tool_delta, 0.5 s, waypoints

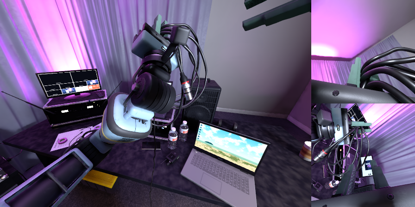R 174 -61 250, -63 29 72, 9 -89 44, 31. L 13 -62 360, 9 -70 71, 76 51 40, 11. Head 14 26. Camera 696, 0 44 90, 100 0 0

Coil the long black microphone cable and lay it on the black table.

R427424478498512579500 L501499500500500500489 E500501
